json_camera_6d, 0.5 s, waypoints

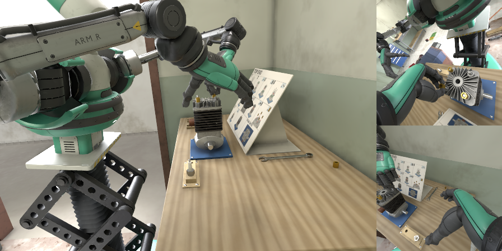R 59 -57 479, 0 61 79, 99 -13 10, 96, tips 15 -17 120, 21 111 121, 4 111 122, -13 112 119, -28 109 99. L 95 -120 743, 9 95 30, 71 -27 65, 5, tips 15 -36 124, 24 -58 126, 6 -55 124, -10 -42 59, -21 -41 53. Base. Camera 347, -9 -95 -30
{"right": {"position": [0.059, -0.057, 0.479], "rotation": [-0.166, -0.782, 0.601, 0.986, -0.130, 0.102], "gripper": 0.096, "thumb": [0.015, -0.017, 0.120], "index": [0.021, 0.111, 0.121], "middle": [0.004, 0.111, 0.122], "ring": [-0.013, 0.112, 0.119], "little": [-0.028, 0.109, 0.099]}, "left": {"position": [0.095, -0.120, 0.743], "rotation": [-0.699, -0.157, 0.698, 0.710, -0.271, 0.650], "gripper": 0.005, "thumb": [0.015, -0.036, 0.124], "index": [0.024, -0.058, 0.126], "middle": [0.006, -0.055, 0.124], "ring": [-0.010, -0.042, 0.059], "little": [-0.021, -0.041, 0.053]}, "base": [0.000, 0.000, 0.000]}

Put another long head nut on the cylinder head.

{"right": {"position": [0.059, -0.057, 0.479], "rotation": [-0.166, -0.781, 0.602, 0.986, -0.130, 0.102], "gripper": 0.096, "thumb": [0.015, -0.017, 0.120], "index": [0.021, 0.111, 0.121], "middle": [0.004, 0.111, 0.123], "ring": [-0.013, 0.112, 0.119], "little": [-0.028, 0.110, 0.099]}, "left": {"position": [0.097, -0.112, 0.743], "rotation": [-0.699, -0.157, 0.697, 0.709, -0.271, 0.651], "gripper": 0.000, "thumb": [0.017, -0.043, 0.123], "index": [0.023, -0.050, 0.123], "middle": [0.006, -0.053, 0.124], "ring": [-0.010, -0.043, 0.056], "little": [-0.021, -0.042, 0.051]}, "base": [0.000, 0.000, 0.000]}
